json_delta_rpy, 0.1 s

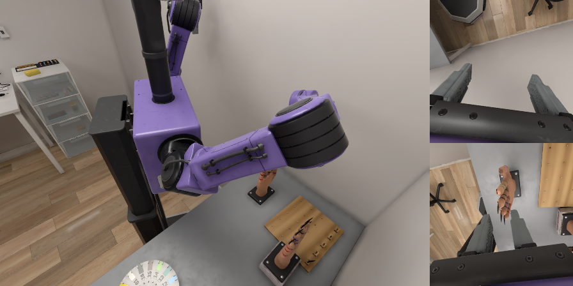R 435 -105 309, -8 16 -98, 41 -90 -18, 32. L 249 501 597, 0 0 -100, 0 100 0, 94. Base. Camera 45 -566 816, 22 72 -66, 96 -28 1

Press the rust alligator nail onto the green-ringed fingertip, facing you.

{"right": {"position": {"x": 1.1, "y": -24.7, "z": 3.9}, "rotation": {"roll": -0.5, "pitch": 0.7, "yaw": -0.3}}}
